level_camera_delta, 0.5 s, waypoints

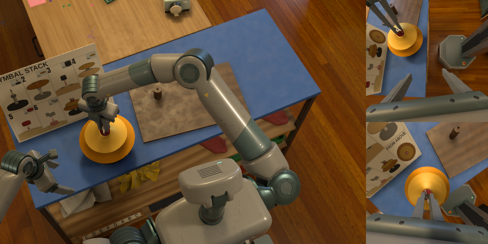R -250 1547 775, 0 100 0, 93 0 -37, 15. L -369 1517 566, 28 94 19, 56 0 -83, 100. Base. Camera 1719, 2 89 46, 100 -2 0

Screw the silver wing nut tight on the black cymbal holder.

R500501500500504500540 L500500501500500500500 B500500500
